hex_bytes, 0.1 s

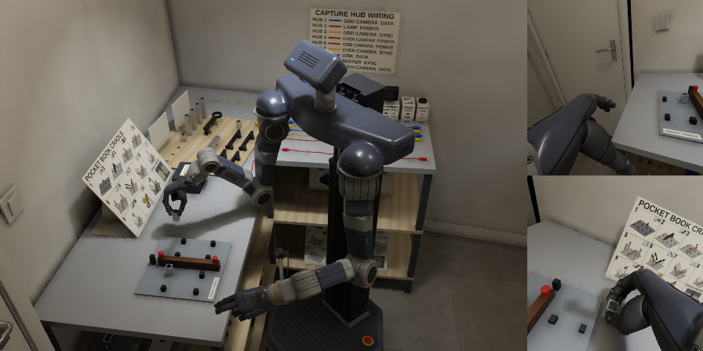R -372 1135 1340, -11 96 -25, -96 -4 28, 15, tips 15 31 124, 24 60 126, 6 61 125, -10 43 56, -22 42 51. L -135 1144 928, -45 80 38, 86 28 43, 96, tips 15 12 123, 23 -106 124, 6 -106 125, -10 -40 66, -21 -39 60. Base. Camera 1260, -3 60 80, 100 5 0

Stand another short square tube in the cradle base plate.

8ED7A289980C80A7D9FEA800800800800800800800800800800800800800800800800800800800800800000800800800800800800800800800800800800800800800800800800
